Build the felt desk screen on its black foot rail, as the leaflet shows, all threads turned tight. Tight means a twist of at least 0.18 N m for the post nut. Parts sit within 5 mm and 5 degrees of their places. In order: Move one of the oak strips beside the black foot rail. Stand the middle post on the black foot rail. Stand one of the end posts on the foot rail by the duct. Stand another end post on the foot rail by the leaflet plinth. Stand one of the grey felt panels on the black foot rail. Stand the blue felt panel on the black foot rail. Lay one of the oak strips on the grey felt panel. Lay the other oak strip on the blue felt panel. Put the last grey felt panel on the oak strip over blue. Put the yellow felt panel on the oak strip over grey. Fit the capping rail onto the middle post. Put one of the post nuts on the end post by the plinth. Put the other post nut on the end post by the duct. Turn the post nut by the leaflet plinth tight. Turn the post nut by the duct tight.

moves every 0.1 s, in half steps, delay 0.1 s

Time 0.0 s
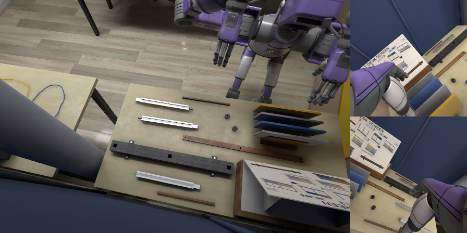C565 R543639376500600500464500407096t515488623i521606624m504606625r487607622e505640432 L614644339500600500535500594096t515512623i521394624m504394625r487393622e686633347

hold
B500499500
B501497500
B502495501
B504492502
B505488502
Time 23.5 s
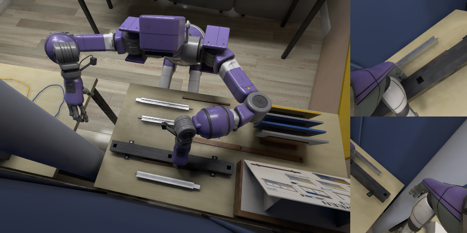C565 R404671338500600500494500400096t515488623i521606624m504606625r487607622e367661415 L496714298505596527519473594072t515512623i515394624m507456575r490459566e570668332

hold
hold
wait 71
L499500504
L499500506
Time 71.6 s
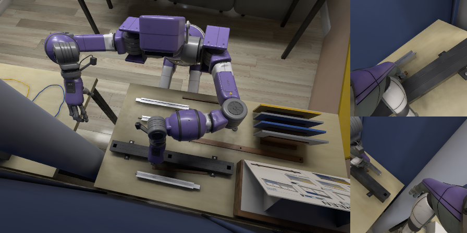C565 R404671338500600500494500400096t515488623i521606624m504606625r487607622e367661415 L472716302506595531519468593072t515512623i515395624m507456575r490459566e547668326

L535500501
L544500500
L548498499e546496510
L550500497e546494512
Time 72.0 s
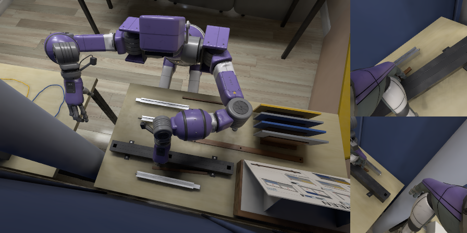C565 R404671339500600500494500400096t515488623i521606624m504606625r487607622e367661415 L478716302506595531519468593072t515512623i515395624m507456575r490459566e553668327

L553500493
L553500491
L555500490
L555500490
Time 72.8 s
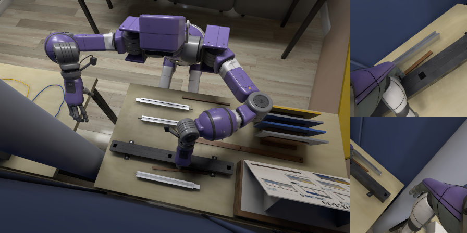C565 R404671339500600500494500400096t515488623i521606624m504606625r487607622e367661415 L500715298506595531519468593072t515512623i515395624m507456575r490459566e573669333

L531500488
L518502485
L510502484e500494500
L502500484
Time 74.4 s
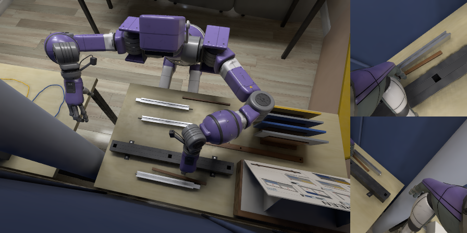C565 R404671339500600500494500400096t515488623i521606624m504606625r487607622e367661415 L503713292506595531519468593072t515512623i515395624m507456575r490459566e572668333

L415494516
L407500517
L407500517
L409500517
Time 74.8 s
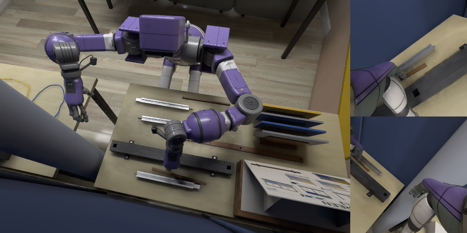C565 R404671339500600500494500400096t515488623i521606624m504606625r487607622e367661415 L486711296507595532519468593072t515512623i515395624m507456575r490459566e559665328

L413502516
L425508514500500500500e430496494
L443514510e447498497
L464520505
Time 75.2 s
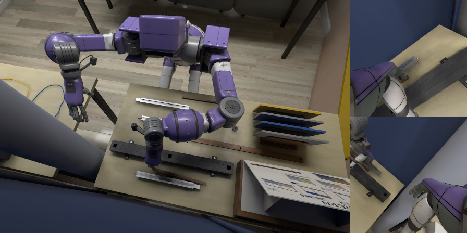C565 R404671338500600500494500400096t515488623i521606624m504606625r487607622e367661415 L468711299507595532519467593072t515512623i515395624m507456575r490459566e542665326

L480526503
L494518501
hold
L500500500
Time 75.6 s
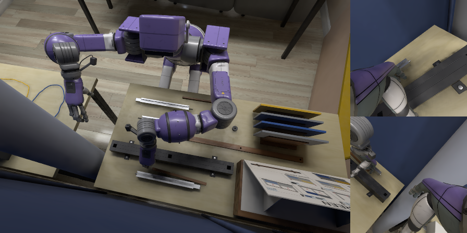C565 R404671338500600500494500400096t515488623i521606624m504606625r487607622e367661415 L463716300507595532519467593072t515512623i515395624m507456575r490459566e538667325

hold
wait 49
L507502495
L515502490
L517502490
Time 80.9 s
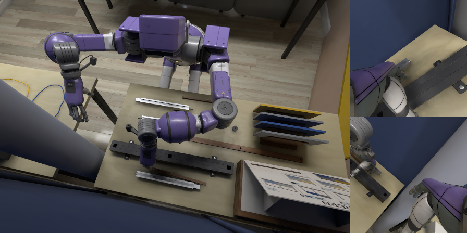C565 R404671339500600500494500400096t515488623i521606624m504606625r487607622e367661415 L463716299507595532519468593072t515512623i515395624m507456575r490459566e538667325

L515500492
L515500494
L519500493
L523502493
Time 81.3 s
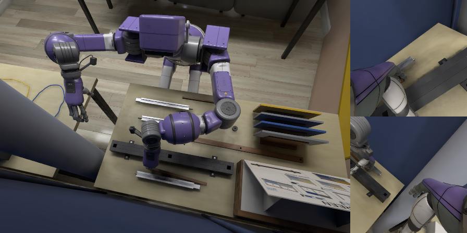C565 R404671339500600500494500400096t515488623i521606624m504606625r487607622e367661415 L467716297507595532519468593072t515512623i515395624m507456575r490459566e541667325

L529500492
L531500492
L531500490
L531500490
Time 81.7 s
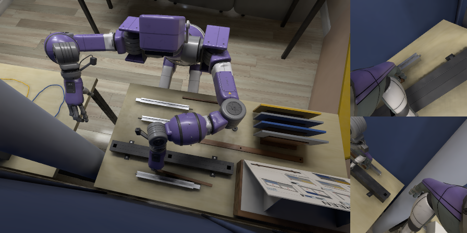C565 R404671339500600500494500400096t515488623i521606624m504606625r487607622e367661415 L473716296507595532519468593072t515512623i515395624m507456575r490459566e546668326

L531500490
L531500492e527494504
L531500492
L531500490
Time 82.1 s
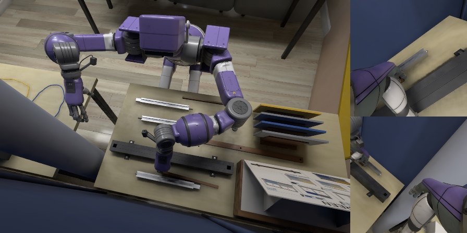C565 R404671338500600500494500400096t515488623i521606624m504606625r487607622e367661415 L479716294507595531519468593072t515512623i515395624m507456575r490459566e552668327

L531500490
L529500490
L527500492
L522500495
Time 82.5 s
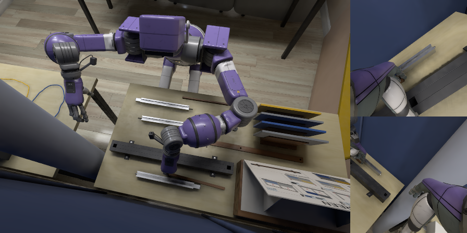C565 R404671338500600500494500400096t515488623i521606624m504606625r487607622e367661415 L486716291507595532519468593072t515512623i515395624m507456575r490459566e557668328

L514500496
L508500497
L504496499
L499486504
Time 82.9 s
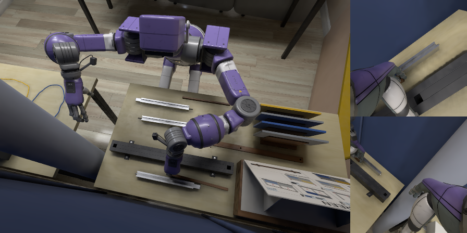C565 R404671338500600500494500400096t515488623i521606624m504606625r487607622e367661415 L488716291507595532519468593072t515512623i515395624m507456575r490459566e559668328

L497476506
L503466504
L508462499
L508472497
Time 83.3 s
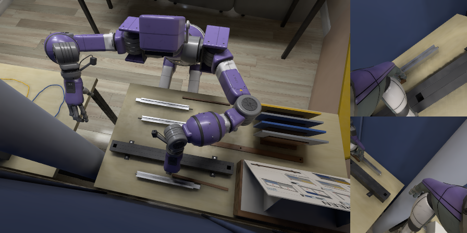C565 R404671339500600500494500400096t515488623i521606624m504606625r487607622e367661415 L489710292507595531519468593072t515512623i515395624m507456575r490459566e560666328

hold
hold
hold
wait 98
L496498501495496497500t500490502i500511502
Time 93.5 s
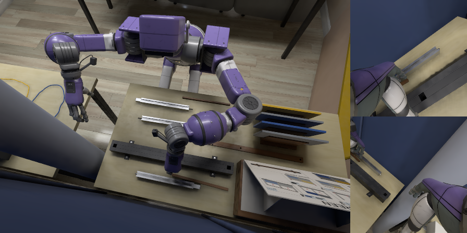C565 R404671338500600500494500400096t515488623i521606624m504606625r487607622e367661415 L489708291507595532519468593072t515512623i515395624m507456575r490459566e560665329

L492498499491494493500t500484502i500516501
L490498499488492489500t500484499i500517496e481482497
L492498497486490488500t500488494i500513490
L492498497484490488500t500489487i501512483
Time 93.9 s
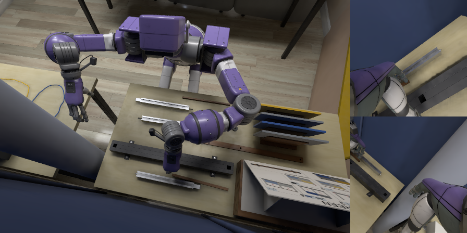C565 R404671339500600500494500400096t515488623i521606624m504606625r487607622e367661415 L488708291510596527514472595050t515498624i515410624m507456575r490459566e558663328

L492500497482490488500t501490484i501510487
L495500497480490487500t501490488i502510493
L501500496478490487500t501489493i501510498
L507500493478494489500t501490498i501505500
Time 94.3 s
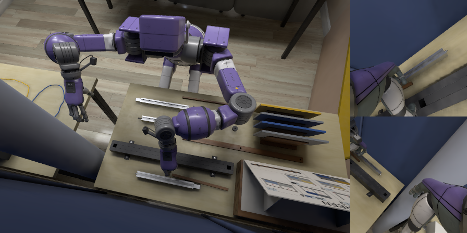C565 R404671338500600500494500400096t515488623i521606624m504606625r487607622e367661415 L487708290517597515505484599029t516485609i516425608m507456575r490459566e553661327

L513502490476496489500t501490499i500505500
L521500489477498491500t500501499i500502499m500500499
L529500488475498491500t500496498i501508497m500500497r500500498
L536498485475500493500t500502500i500502500m499500500r500501500
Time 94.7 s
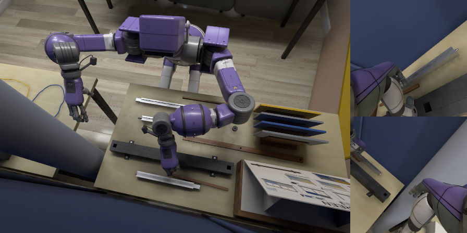C565 R404671338500600500494500400096t515488623i521606624m504606625r487607622e367661415 L490707287524597499500501600015t517475606i517432608m507456575r490459566e553660328

L544498482475504495500t500498501m500500501r500500501
L556500478480510499500t501499501i500499501e561500518
L567504474484514502500t500494498i501507497m500500499r500500499e581502527
L571504472491516507500t500499500i500499500m499500500r500501500e588510534
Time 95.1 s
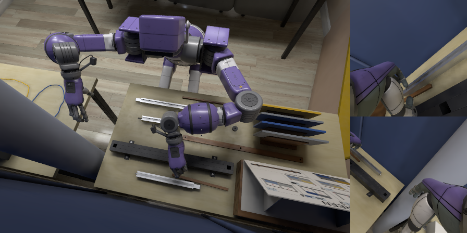C565 R404671338500600500494500400096t515488623i521606624m504606625r487607622e367661415 L499707283527595482504518598014t517474607i517434608m506456574r490460566e562660330

L571506470495516511500t500499500i500498501m499500500r500501500e588516540
L568508468500516512500m500500501r500500501e581518543
L566510467506516511500e573514544
L560512463512516512500e554510537
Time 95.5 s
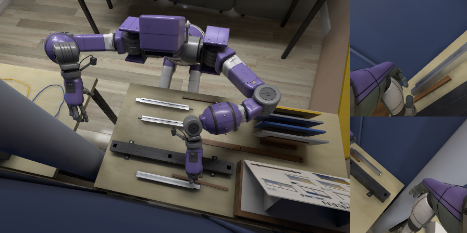C565 R404671338500600500494500400096t515488623i521606624m504606625r487607622e367661415 L514708276518595475514523596012t517472606i518434608m506456574r490460566e580663338

L549512463516514514500
L538514468520510513500
L529518476520508511500
L519518479519506509500
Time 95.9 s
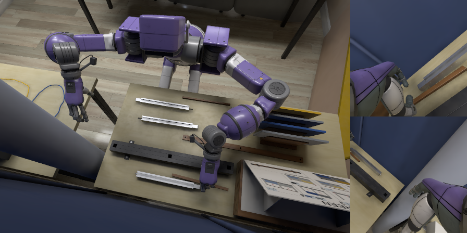C565 R404671339500600500494500400096t515488623i521606624m504606625r487607622e367661415 L524711269507599484521514597012t517472606i518434608m506456574r490460566e588665344

L514518484517506508500
L507514491513504506500
L503512495511502505500
L502508498
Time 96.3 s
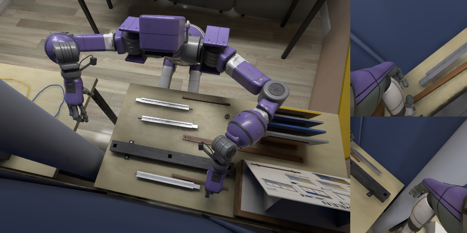C565 R404671338500600500494500400096t515488623i521606624m504606625r487607622e367661415 L527715266501600497525503597012t517472606i518434608m506456574r490460566e588666343

L500504500
hold
hold
L502514500
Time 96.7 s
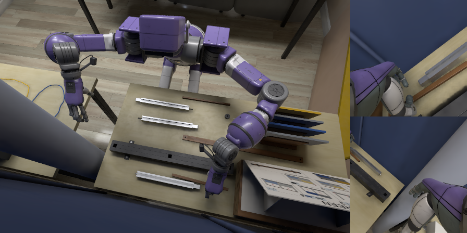C565 R404671339500600500494500400096t515488623i521606624m504606625r487607622e367661415 L527716266500600499525501597012t517472606i518434608m506456574r490460566e588666343

L502530502502500500500
L502536502
L500534500
L500528500
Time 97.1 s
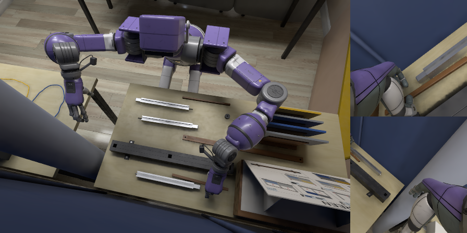C565 R404671338500600500494500400096t515488623i521606624m504606625r487607622e367661415 L527721267500600500525500597012t517472606i518434608m506456574r490460566e588668343

L500524500
hold
hold
hold
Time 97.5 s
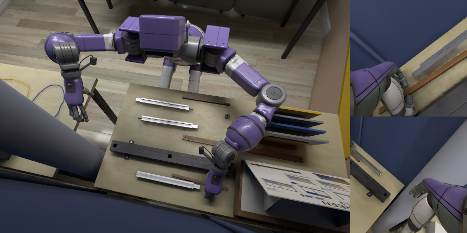C565 R404671339500600500494500400096t515488623i521606624m504606625r487607622e367661415 L527725266500600500525500597011t517472606i518434607m506456574r490460566e587670343

Lt500495500i500504500
hold
hold
Li500504501
Li500504501
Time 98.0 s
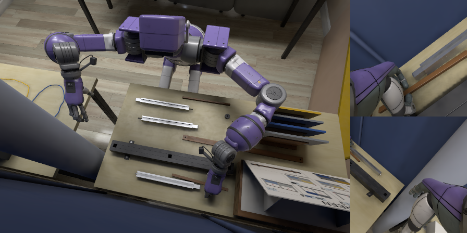C565 R404671339500600500494500400096t515488623i521606624m504606625r487607622e367661415 L527725267500600500525500597006t517468606i518437607m506456574r490460566e587670343

Lt500498500i500504501
Lt500498500
Lt500499500i500501500
Lt501495497i501506497m500500498r500500498
Lt502489493i503512493m500500497r500500497
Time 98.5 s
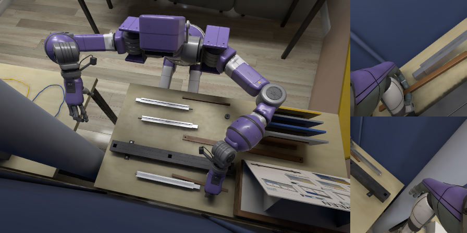C565 R404671339500600500494500400096t515488623i521606624m504606625r487607622e367661415 L527725266500600500525500597002t517466606i518441608m506457574r490460566e587670343

L502502502t502486492i503514492m500500497
L500494502t501489494m500500497r500500497
L500484500t501490495i501512494m500500497r500500497
L500474500t501491496i502511494m500500497e498484498
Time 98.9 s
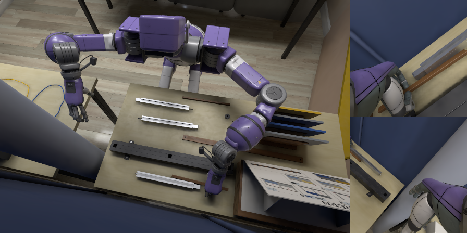C565 R404671338500600500494500400096t515488623i521606624m504606625r487607622e367661415 L527724267500600500525500597000t518464605i519442607m506456570r490460563e588670343

L500470500t501492497i501510495m500500497r500500497
L500470500t501494497i497508495m500500497
L500476500t501495498i500507496m500500497r500499497
Lt501496499i500506497m500500497r500499497
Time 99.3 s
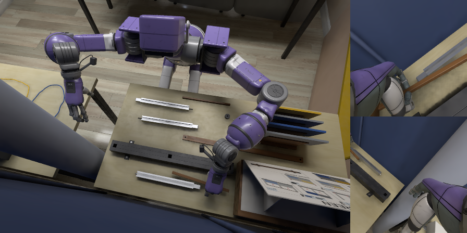C565 R404671339500600500494500400096t515488623i521606624m504606625r487607622e367661415 L527718267500600500525500597000t518464605i519442608m506456567r490460559e588667343

Lt501497499i501505497m500500497
Lm500499498r500499498
Lt500498499i500504498
L500486500i500503498r500498500
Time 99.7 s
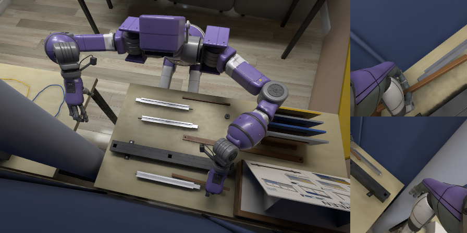C565 R404671338500600500494500400096t515488623i521606624m504606625r487607622e367661415 L527718267500600500525500597001t518465606i519443607m506456563r490459556e588666343

L500462500t500498499
L498444500504500497500m500500501
L494440503510498497500
L486450512518498498500t501497499
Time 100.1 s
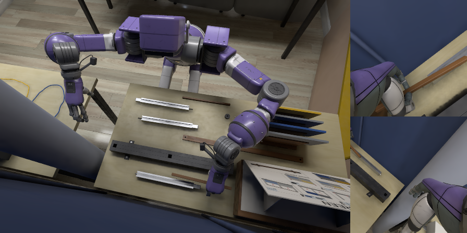C565 R404671339500600500494500400096t515488623i521606624m504606625r487607622e367661415 L527709267501600502525498597001t518466606i518442607m506455564r490457557e587664343

L474470528526496496500i501504498m500500499e469470482
L461486542533496493500t500495498i501505498r500500499
L453496551537496493500
L449500554539496492500
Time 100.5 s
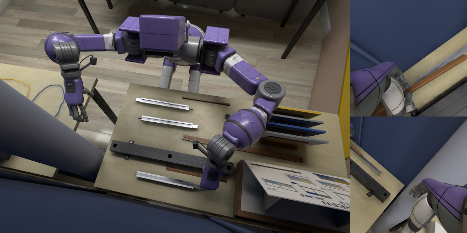C565 R404671339500600500494500400096t515488623i521606624m504606625r487607622e367661415 L521704274504597522522478595001t518465606i519443607m506456563r490457556e581659339

L449498556539496492500m500499500
L449496556540496494500
L447498556540496494500t501496499
L447500556539496492500t501497499e443490480
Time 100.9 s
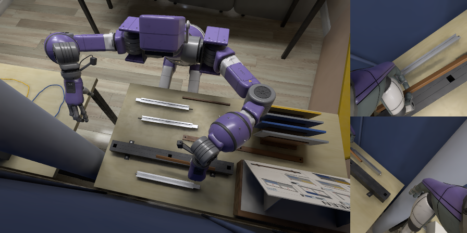C565 R404671339500600500494500400096t515488623i521606624m504606625r487607622e367661415 L510703287507587549518451585001t518465606i519443608m506455563r490457556e570657334

L451500553537496493500i501504498r500500501
L460498546532496496500t500497499m500501501
L469502537526496496500
L479500523516498498500r500501501
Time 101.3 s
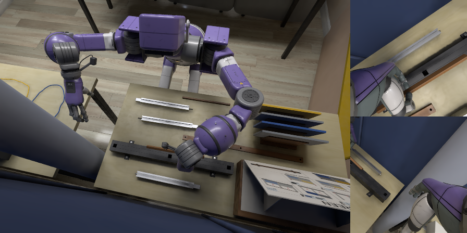C565 R404671339500600500494500400096t515488623i521606624m504606625r487607622e367660415 L501702299509572569513430570002t518466606i519443608m506455563r490457557e559656330

L491500509508500499500i500503498m500500501
Lr500501501
hold
hold
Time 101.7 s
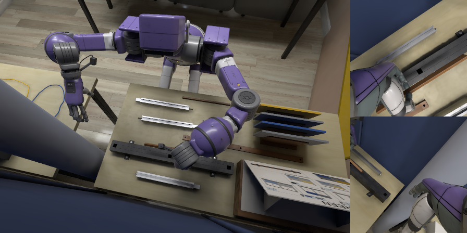C565 R404671339500600500494500400096t515488623i521606624m504606625r487607622e367660415 L499702301509567573512426566001t518466606i518442608m506455564r490458557e556657329

Lm500500501r500504501
hold
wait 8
Ri501500500r500492501
Ri502500500m501500500r500462496
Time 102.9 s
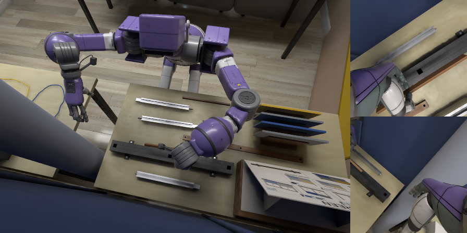C565 R404671338500600500494500400096t515488623i521606624m504606625r487607622e367660415 L499702301509568573512426567001t518466606i518442608m506455565r490462559e556657329

Rm502500500r502437471
Ri502500500m502500500r502445450
Rr503470453
Rr501494471
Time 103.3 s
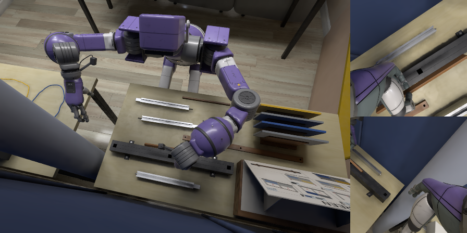C565 R404671339500600500494500400096t515488623i523605624m506606625r489541585e367660415 L499702301509568573512426567001t518466606i518442608m506455565r490462559e556657329

hold
Rr500501495
R510500499500502498500t500505501i500492501m500494500
R528500496499504496500t500511501i500486501m500489500
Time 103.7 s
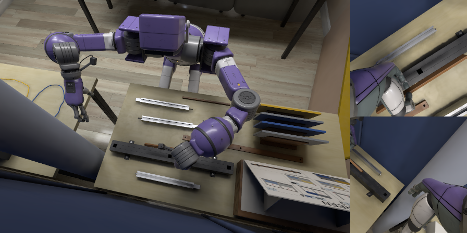C565 R405671338500600500494500400096t515488623i524605624m506606625r490540567e367660415 L499702301509568573512426567001t518466606i518442608m506455565r490462559e556657329

R545498492497506496500t500511501i500486501m500488500
R557498490497508496500t500513500i500489500m500488500
R567500489497510494500t500512500i500489500m500488500
R573500486495512493500t500513500i500489500m500488500
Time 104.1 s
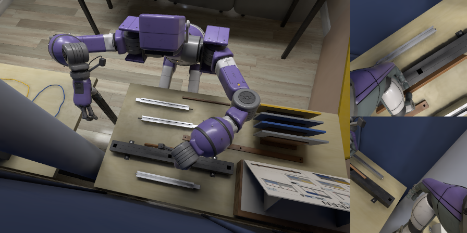C565 R415671337503600499489499401073t515502624i524588626m506592625r490540566e368659410 L499702301509568573512426567001t518466606i518442608m506455565r490462559e556657329

R577500485495512495500t500513500i500489500m500488500
R579502485495512497500t500512500i500488500m500488500
R580504483495512497500t500510500i500488500m500488500
R578506481494514497500t500509500m500488500e537474434
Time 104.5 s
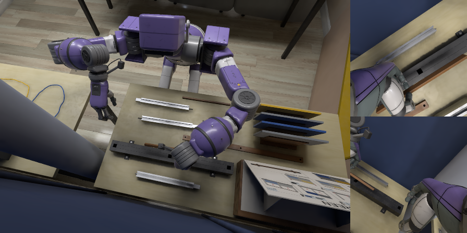C565 R431671333506600495480496402043t515517624i524574626m506577625r490540566e373655397 L499702301509568573512426567001t518466606i518442608m506455565r490462559e556657329

R576508477494514499500t500509500i500494500m500495500e543468435
R575510475492514501500t500504500i500496500m500495500e551474430
R575514473490514501500t500503500m500497500e557478429
R573520472490514503500i500497499m500498499
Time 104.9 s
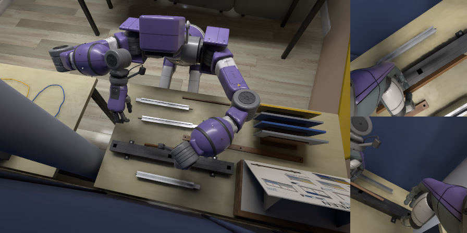C565 R447673328506599489469491405027t515525624i524566626m506568625r490540566e382650383 L499702301509568573512426567001t518466606i518442608m506455565r490462559e556657329

R568524468488512504500t501510497i499494498m500495498r500500498
R563532463484510504500t500501500i500499500m500499500r500500499
R559536461482508504500t500507498i500498499m500496499r500500499
R558536464481506507500t501510497i499496499m500495498r500500497
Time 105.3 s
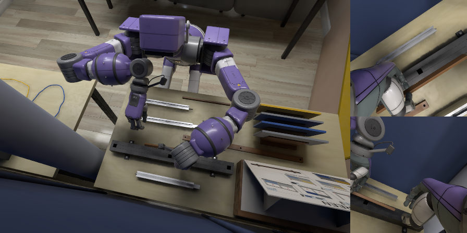C565 R461679321501598479462481409018t516530623i523562625m506564625r490540565e395647369 L499702301509568573512426567001t518466606i518442608m506455565r490462559e556657329

R556534470477502509500t500498501i500503501m500501501r500500501
R553532474475500512500e560500463
R548528483475498512500i501505501e559480476
R545520492475494512500e556476482
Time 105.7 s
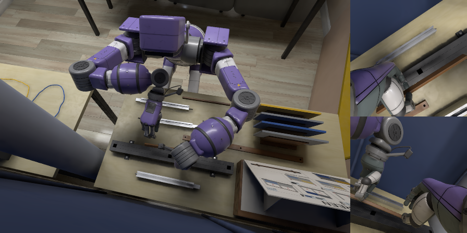C565 R473686314494593464462464414020t515530624i523565626m506564625r490540566e408648360 L499702301509568573512426567001t518466606i518442608m506455565r490462559e556657329

R538516497475492512500e546488483
R528518496477492511500
R521520493479490511500
R515518492481490509500
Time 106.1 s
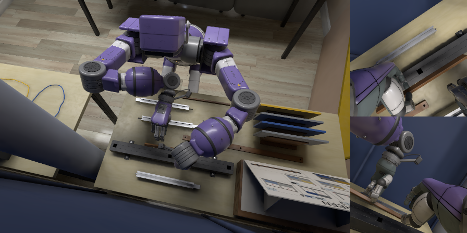C565 R480689312489585448471447420022t515528624i524565625m506565626r490540566e418645356 L499702301509568573512426567001t518466606i518442608m506455565r490462559e556657329

R509518493485490508500
R505518491489492506500
R503512494492494503500
R502506498496498503500
